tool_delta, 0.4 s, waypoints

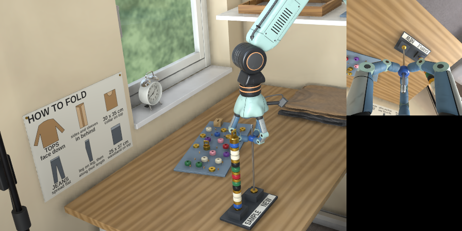R 168 613 1168, 0 100 0, -55 0 -84, 19, tips 0 -18 132, 15 7 132, -15 8 132. Base. Camera 817, -4 40 92, 99 10 0

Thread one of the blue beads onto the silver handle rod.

R500500502500500500485t500503498i496497498m504498497 B500500500
